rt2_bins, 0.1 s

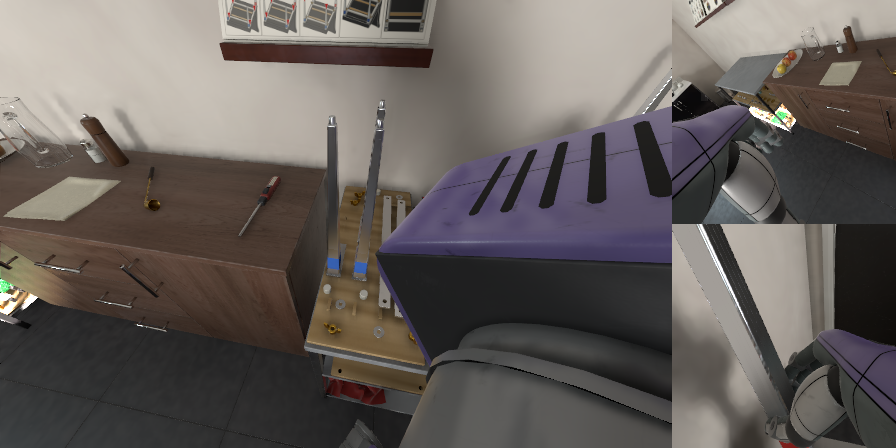R -48 -890 156, 33 -58 -74, -87 -50 0, 23, tips 16 26 125, 24 64 125, 6 65 125, -10 43 56. L 435 408 580, 0 0 -100, -100 0 0, 96, tips 15 12 123, 21 -106 124, 4 -106 125, -13 -107 122. Base. Head -50 45. Camera 153 -62 521, 45 -54 -71, -77 -64 0

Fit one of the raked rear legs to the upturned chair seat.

0 127 130 128 128 128 128 188 128 127 128 128 128 128 128 128 128 128 128 128 128 128 128 128 128 128 0 128 128 128 128 128 128 128 128 128 128 128 128 128 128 128 128 128
